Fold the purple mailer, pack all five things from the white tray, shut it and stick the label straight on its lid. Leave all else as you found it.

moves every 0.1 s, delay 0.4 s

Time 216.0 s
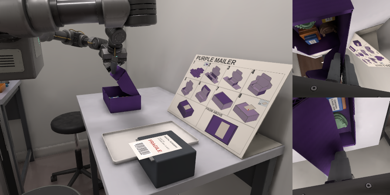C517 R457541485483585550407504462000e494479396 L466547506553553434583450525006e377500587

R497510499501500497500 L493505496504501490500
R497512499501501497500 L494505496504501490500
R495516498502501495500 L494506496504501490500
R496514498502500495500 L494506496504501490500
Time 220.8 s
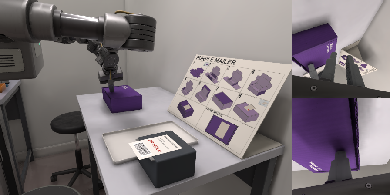C517 R454564484492585552408514463000e494496397 L454542532566563460574439527020e354494592

R528471476e508473463 L509500486514517502500
R537472466 L509499486515517502500
R539473462 L510499486515517503500
R538475459 L510499487515516502500
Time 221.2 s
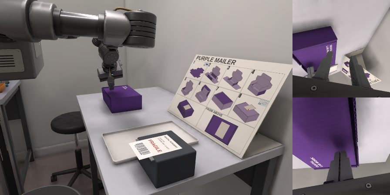C517 R455559483492585552408514463008e494494397 L457540532555575463583449521036e365487591

R537477458 L510499487514516502500
R536480454 L509499487514517502500
R534482452 L509499486514517502500
R533485448500500498500e486490442 L509499487514517502500
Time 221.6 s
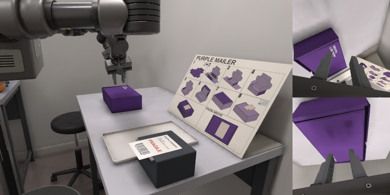C517 R468549471492585553408514463030e496485380 L461540527545583467586450492036e379482587

R531487447501500496500e482492444 L509499486514516502500
R529491446502500493500e478496442 L509499487514516502500
R527494444502500491500 L508500487515516502500
R525497442502501489500 L509499487515517502500e530474471
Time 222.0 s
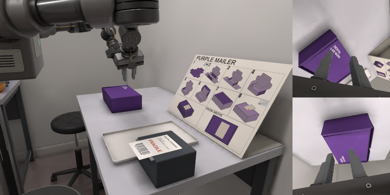C517 R481541453492585552408514463030e494481358 L465539522537589474582456464036e392476581

R523499442502501489500 L509499486514517502500e528469468
R521501442502501489500 L509499487514516502500e526470467
R520503442502501489500 L509499487514516502500e525472465
R519504443502501489500 L509499488514516502500e523476465
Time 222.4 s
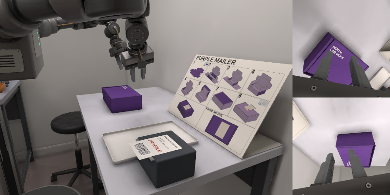C517 R492538432500584555410524464030e486479336 L468539517529594484573467440036e404470573

R518505443503500489500 L509499487514517502500
R517506443503500489500 L509500487514517502500e521484464
R517507443503501489500 L509499488514516502500e518480462
R516508445502501489500 L506499492509510501500e511483472
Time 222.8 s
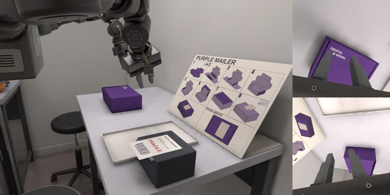C517 R500538410513581557414538465030e472482315 L472539512524597496558482421036e414459561

R515508446502501489500
R514507448502501489500
R513508450502501489500 L499500502500500500500
R513509451502501489500
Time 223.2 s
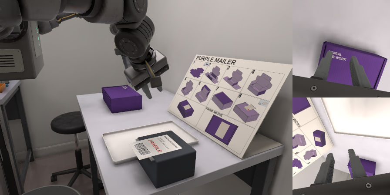C517 R507541388524576560420551468030e454485300 L475539507522597508540499408036e422452547

R512509451503501489500
R511509452503501489500e472503490
R511508455503501489500
R510508457502500489500 L500500500
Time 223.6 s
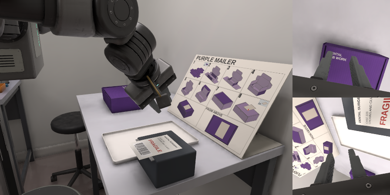C517 R512544369535570562428563470030e438486291 L475539507522597510538500408036e423449543

R509508461502500489500
R506506474
R503503489501501497500 L500500500
hold
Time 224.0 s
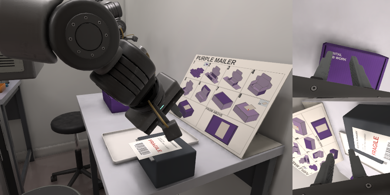C517 R517547351546562564438574473030e427487287 L475539507522597510538500408036e423449543

hold
hold
hold
B499500500
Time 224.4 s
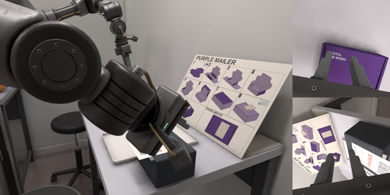C517 R519549342550557565444579474030e423487286 L475539507522597510538500408036e423449543

B491500500
B476500500
B460500500
B450500500
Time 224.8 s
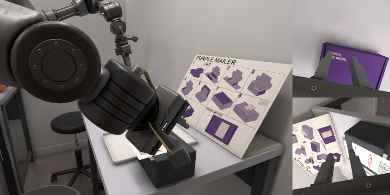C517 R518549342551557565444579474030e423487286 L475539507522597510538500408036e423449543

B446500500
B451500500
B462500500
B479500500
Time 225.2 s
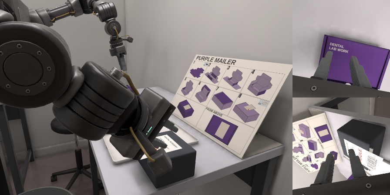C517 R509549338550558564443578474030e416487283 L466539503522597509538500408036e415449540

hold
hold
hold
hold
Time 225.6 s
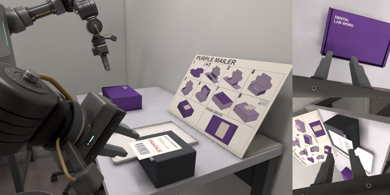C517 R491548330551557565444579475030e397487275 L448538495523597510538500408036e397449532

hold
hold
hold
R501501502501499499494
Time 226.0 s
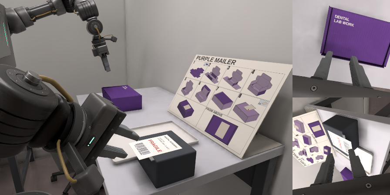C517 R492549330550557565444578474030e396487274 L449539495522597510538500408036e396449531

R499505506504497495500
R498510510507494491500
R497514514509492488500
R499515515510491487500
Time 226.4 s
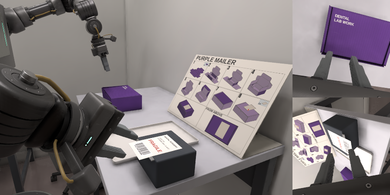C517 R491549330551557565444579474030e396487274 L448539495522597510538500408036e396449531

R499515515510491487500
R500515514510492487500e534506512
R500514513510492488500e544506517
R501514513509492488500e554510524
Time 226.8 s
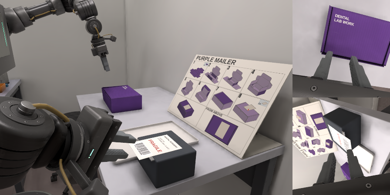C517 R491553334551545573455587478024e398489275 L448539495522597510538500408036e396449531

R503513513509492488500
R503512515509492488500
R504510518508493491500
R507507520e521525519
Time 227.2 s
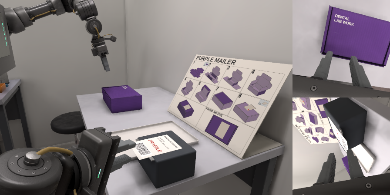C517 R491558339548527583472595485024e409491278 L448539495522597510538500408036e396449531

R510502518e507513507
R509501514501501500476
R506500509
hold
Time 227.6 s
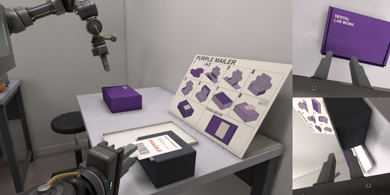C517 R493563345542512590486599493024e429500290 L448539495522597510538500408036e396449531

R502500501
R500501500500500500500
hold
hold
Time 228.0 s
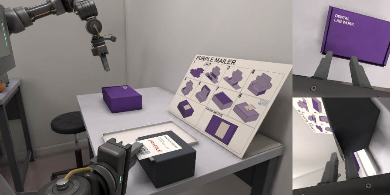C517 R496564350542511590487599494007e431504293 L448539495522597510538500408036e396449531

hold
R500502500
R499499499e493497494
R496495498
